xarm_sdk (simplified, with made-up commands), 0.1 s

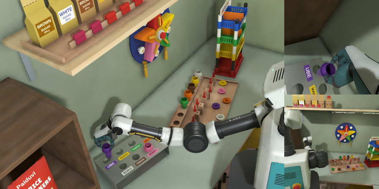R 711 -43 160, -1 -1 -100, 98 20 -1, 20, tips 15 22 124, 15 68 125, 7 45 63, -10 43 56, -22 42 51. Base. Camera 119 746 1250, 33 -69 -65, -93 -35 -10
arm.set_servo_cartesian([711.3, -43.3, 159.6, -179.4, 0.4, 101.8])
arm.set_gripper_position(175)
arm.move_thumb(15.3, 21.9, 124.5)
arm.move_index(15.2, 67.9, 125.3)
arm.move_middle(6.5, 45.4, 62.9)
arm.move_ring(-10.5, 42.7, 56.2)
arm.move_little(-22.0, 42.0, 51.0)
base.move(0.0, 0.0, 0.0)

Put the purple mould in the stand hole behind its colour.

arm.set_servo_cartesian([718.9, -30.0, 151.7, -179.8, 0.4, 102.6])
arm.set_gripper_position(41)
arm.move_thumb(15.7, 34.4, 122.3)
arm.move_index(17.3, 55.8, 122.1)
arm.move_middle(6.5, 45.5, 62.9)
arm.move_ring(-10.7, 43.0, 56.1)
arm.move_little(-21.6, 42.0, 50.9)
base.move(0.0, 0.1, 0.0)
